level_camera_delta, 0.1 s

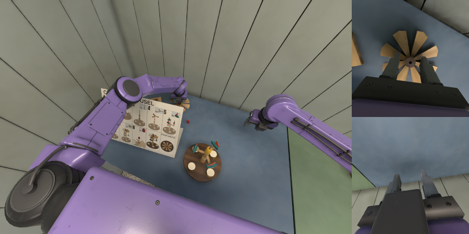R 368 538 313, 10 96 24, -92 0 38, 49. L 25 675 589, 4 96 28, 99 0 -13, 47. Base. Head 17 56. Camera 710, 0 83 56, 100 0 0

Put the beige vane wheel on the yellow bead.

R500500500 L500505500500500500500 B500500500 E500500
